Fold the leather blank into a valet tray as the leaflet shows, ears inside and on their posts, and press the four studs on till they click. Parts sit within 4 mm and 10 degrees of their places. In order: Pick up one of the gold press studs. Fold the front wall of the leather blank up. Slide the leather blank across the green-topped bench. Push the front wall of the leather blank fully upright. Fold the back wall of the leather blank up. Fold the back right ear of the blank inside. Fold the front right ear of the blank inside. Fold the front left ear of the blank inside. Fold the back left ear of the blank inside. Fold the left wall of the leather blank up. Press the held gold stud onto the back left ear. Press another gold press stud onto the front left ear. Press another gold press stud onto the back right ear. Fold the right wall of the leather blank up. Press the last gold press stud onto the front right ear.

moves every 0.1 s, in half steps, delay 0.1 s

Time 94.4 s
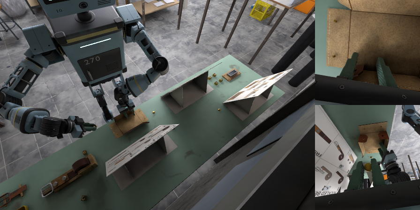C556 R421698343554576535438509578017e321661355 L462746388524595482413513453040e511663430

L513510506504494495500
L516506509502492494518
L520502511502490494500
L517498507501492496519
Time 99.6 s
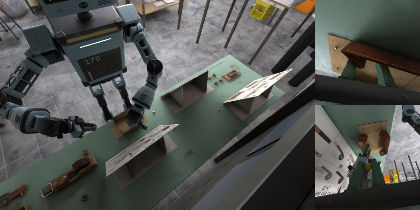C556 R421698343554576535438509578017e321661355 L472745375495596529421514440038e502664424

L507510511503498499521
L511504512505498497500
L510500509503498499522e508492502
L511494510500500500500
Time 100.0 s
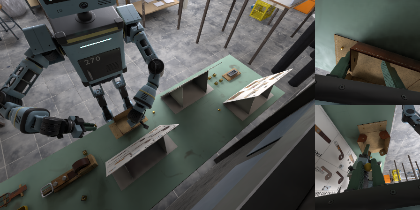C556 R421698343554576535438509578017e321661355 L474745377496595531422516440066e504664425

L511482510497500503513
L512448508495500503500
L508422507490502499521
L503442518480504496500
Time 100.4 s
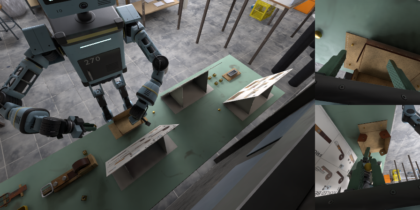C556 R421697343555576535438509578017e321661355 L476737378495596527421513439094e510660428

L498478533472506495500e556468541
L495500541468506494500
L494502538468506496500
L494504525480504498500
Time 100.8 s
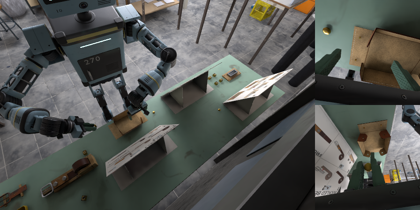C556 R421698343555576535438509578017e321661355 L476732385500600505419503441109e522652436

hold
hold
hold
L498528499501500503500
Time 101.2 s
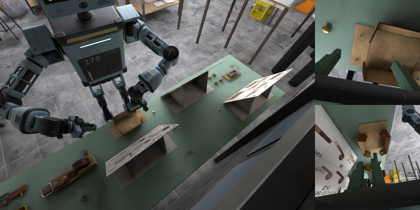C556 R421698343555576535438509578017e321661355 L475732387501600499419500442109e525652440

L494556498501500504500
L494568498499498504500
L495560496499498504500
L496540499
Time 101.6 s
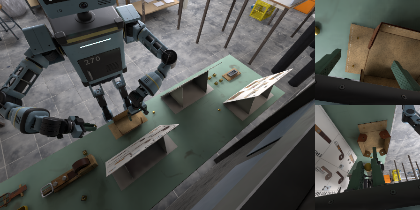C556 R421698343554576535438509578017e321661355 L475743386498600499419498441109e523658440

L498520499
L500512500
L499512502
L499514504
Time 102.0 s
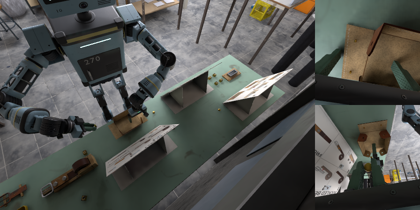C556 R421698343555576535438509578017e321661355 L474747386498600499419498441109e522661439

L496518505499500502495
L496522505
L496524505501500503486
hold
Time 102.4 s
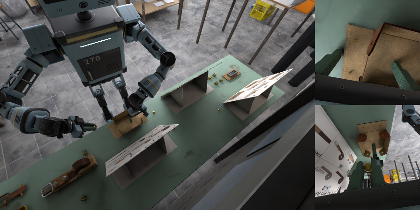C556 R421698343554576535438509578017e321661355 L474747386499600499419499441103e521661439

hold
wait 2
L496524505501500503505
hold
hold
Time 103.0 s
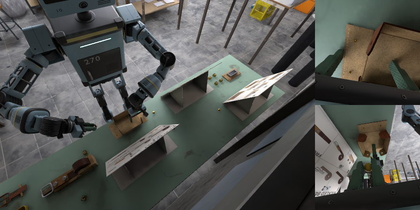C556 R421698343554576535438509578017e321661355 L474747386499600499419499441099e521662439

hold
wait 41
L496524505501500503490
L496522505502500501500
L496520505506500496500
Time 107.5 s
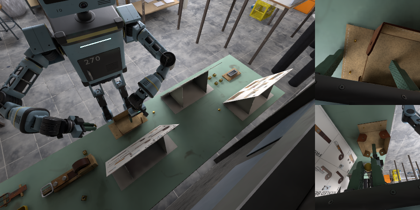C556 R421698343555576535438509578017e321661355 L474747386499600499419498441099e522662439

L492516504511500491496
L492512504515500486493e467496464
L493510502517500480500
L491510501518500478490
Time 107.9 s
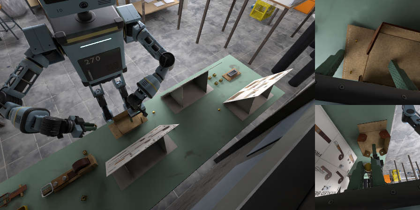C556 R421698343554576535438509578017e321661355 L475746386504600503419505441095e519660436

L489510501518500478500
L489512501517500480488
L487514500516500482500
L488514498514500483500
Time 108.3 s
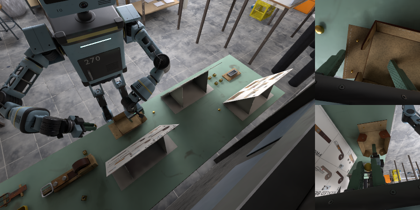C556 R421697343554576535438509578017e321661355 L474744386519597513421523442091e512658429

L489512496509502490500
L489510496
L494512498498502506500
L497516501491500514511
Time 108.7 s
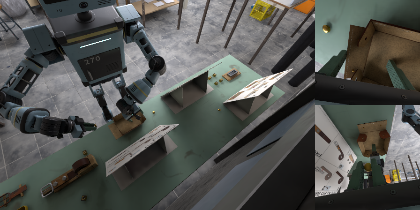C556 R421698343554576535438509578017e321661355 L473742385527594520424534444087e506658425

L503520505484500522500
L505520504483500528518
L503518503483500528500
L499514502484500524500
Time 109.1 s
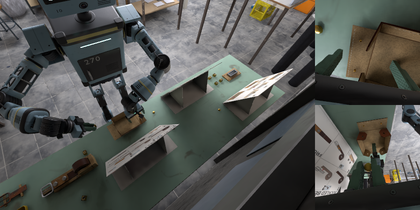C556 R421698343555576535438509578017e321661355 L474744386513599510420516442108e515659431

L499508502489500513500
L498502499
hold
hold
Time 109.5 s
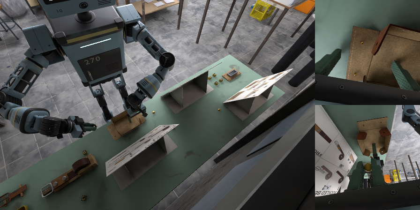C556 R421697343555576535438509578017e321661355 L474746386502600501419502441109e520661437

hold
hold
L501504503
L499506502502500501500
L499504502
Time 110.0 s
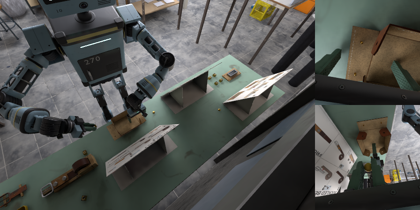C556 R421697343555576535438509578017e321661355 L474746386502600502419502441109e520661437

hold
hold
L494510498497500501500
L489516494497500501495
L489520496
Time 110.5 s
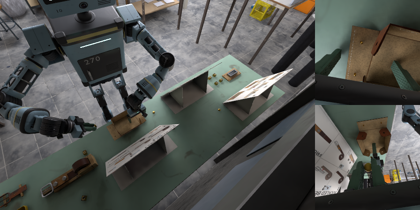C556 R421697343555576535438509578017e321661355 L473747386501600501419502441107e520661437

L493522502500500500489
hold
L500520506506500496497
L498518506509500492500
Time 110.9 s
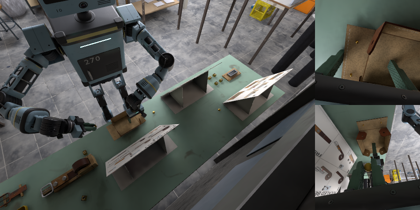C556 R421698343554576535438509578017e321661355 L472747384499600498419499441093e519662437

L497514503511500487494e475498473
L497512503513500485500e470496469
L497512503513500485493
L495512503514500483500
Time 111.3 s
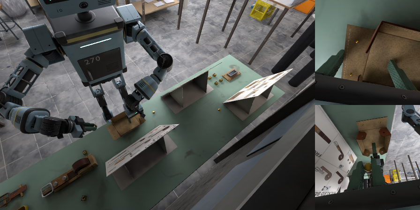C556 R421698343554576535438509578017e321661355 L471746384505600503419506441091e517660434

L495510503515500480500
L493510502515500480500
L492512499517500480491
L492512499516500482500
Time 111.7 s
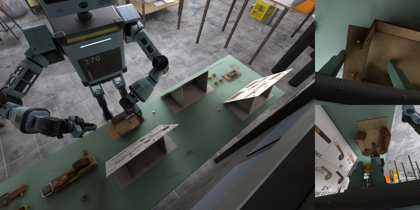C556 R421698343554576535438509578017e321661355 L471744384517598511421520442087e510659428

L492514499514500482491
L494514500514502483500
L496514501509502484500
L496516501495504490500
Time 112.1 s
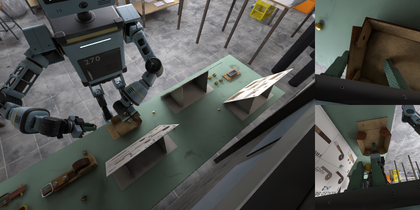C556 R421698343554576535438509578017e321661355 L469743382529594521425535445073e501659422

L496518501478508495495
L496522501470510501500
L497522501467510504496
L496522501465508505500
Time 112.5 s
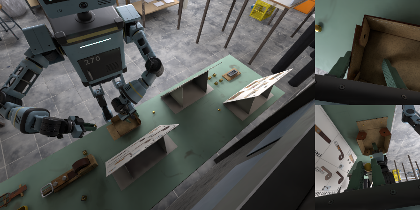C556 R421698343555576535438509578017e321661355 L468744382533594506424530443065e503658423

R504504501 L497522503465506505497
R522526518502500501500 L495522503465506503500e520508517
R539550536503502503500 L497518503467504498490
R547562543503504503500 L501514504471504491500
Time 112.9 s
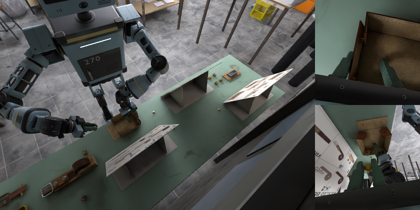C556 R423700345554576535438508578017e322662355 L468745382529593477420510441056e510658428

R548560545503502503500 L511510512476502484484
R548558547503502503500 L514508515475502479500
R548560545503502503500 L513510513477502480485
R549560543503504503500 L509514511488502486500
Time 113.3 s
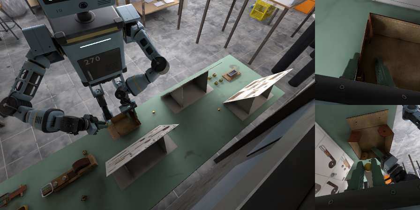C556 R433713355553577536439504579017e329670355 L468745382536582455419504441033e510661429

R548560545503504503500 L504520508497500495494
R548560545503502503500 L503522509
R545556542504502501500e542528507 L501526509
R528536524502502501500
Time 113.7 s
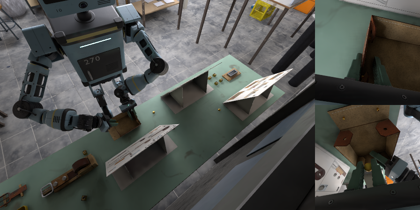C556 R444726365552577537441501580017e339678357 L469745383541575448419503441024e509663428

L501526509506500500506
R501500498
hold
hold
